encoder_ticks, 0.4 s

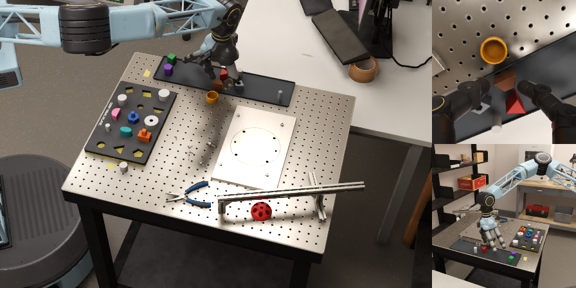R joints 54 67 66 93 -64 67 -89, 757 -178 931, -2 3 -100, -44 90 4, 38, tips 0 -32 176, 30 125 157, 0 29 178, -30 122 160. Torso joints 557. Base. Camera 283 -1594 2383, 20 61 -76, 95 -30 1
2665,2811,2794,3101,1323,2806,1036,38,0,-32,176,30,125,157,0,29,178,-30,122,160,557,0,0,2048

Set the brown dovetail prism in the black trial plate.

2662,2817,2785,3101,1317,2796,1038,27,0,-27,176,30,124,157,0,23,178,-30,125,156,557,0,0,2048
